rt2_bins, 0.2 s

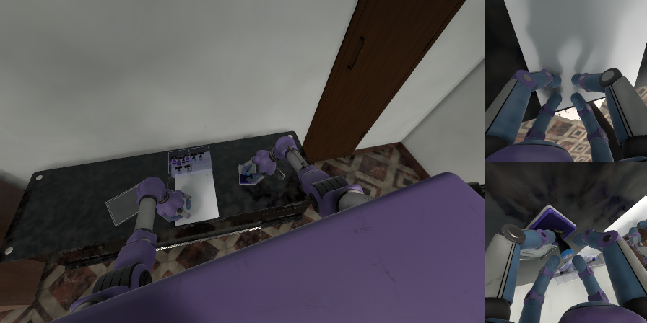R 603 -245 64, 16 59 -79, 21 76 61, 47, tips 0 -38 179, 29 0 180, 0 29 180, -29 0 180. L 529 131 22, -7 -25 -97, 50 -84 18, 31, tips 0 26 179, 24 0 178, 0 -24 178, -25 0 179. Camera 87 -24 998, 53 -19 -82, -33 -94 0

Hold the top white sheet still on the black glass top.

0 128 128 128 128 128 128 202 128 128 128 125 128 128 128 126 128 131 128 128 128 128 128 128 128 128 209 128 128 128 129 128 128 128 128 128 128 128 128
